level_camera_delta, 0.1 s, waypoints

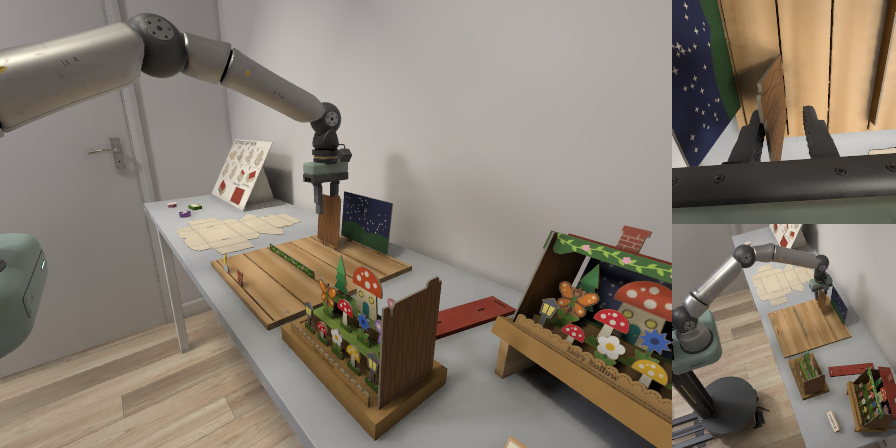R -27 208 794, -1 100 0, -80 0 -61, 36. Base. Camera 315, 0 30 95, 100 1 0

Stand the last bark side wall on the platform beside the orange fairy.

R500500500500500500468 B500500500
